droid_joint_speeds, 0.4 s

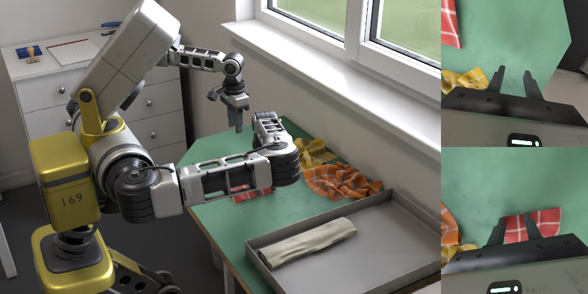R joints 93 14 -101 85 94 -80 -17, 458 -18 23, 0 0 -100, -100 5 0, 39. L joints 107 44 -110 88 103 -83 40, 499 243 92, 0 0 -100, 1 100 0, 40. Torso joints 297. Base. Camera -151 -1078 875, 35 79 -50, 90 -44 -5

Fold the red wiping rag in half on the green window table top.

[-0.05, 0.00, -0.02, -0.02, -0.04, 0.04, -0.01, 0.65, 0.00, 0.00, 0.00, -0.01, 0.00, 0.00, 0.00, 0.64, 0.000, 0.000, 0.000, 0.000]
